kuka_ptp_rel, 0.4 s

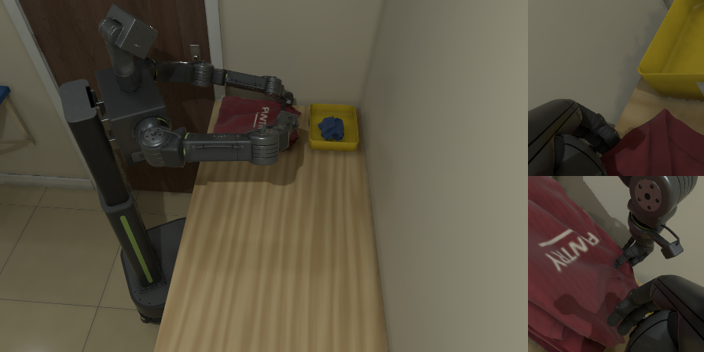R joints 95 31 -119 87 105 -23 -13, 576 -54 123, 4 6 -100, 51 85 8, 36, tips 13 15 104, 18 63 105, 3 64 105, -10 64 102, -23 65 92. L joints 63 13 -69 51 24 -70 74, 697 156 59, 2 1 -100, -86 -51 -2, 31, tips 12 -17 104, 18 -61 105, 3 -61 105, -10 -60 102, -23 -62 92. Torso joints 748. Base. Camera 0 -1111 1265, 27 59 -76, 91 -41 1

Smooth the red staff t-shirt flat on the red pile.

R: GRIP(35.5)
L: PTP_REL {A1 0.14, A2 -0.04, A3 0.11, A4 -0.33, A5 0.09, A6 0.15, A7 -0.28}
L: GRIP(29.2)
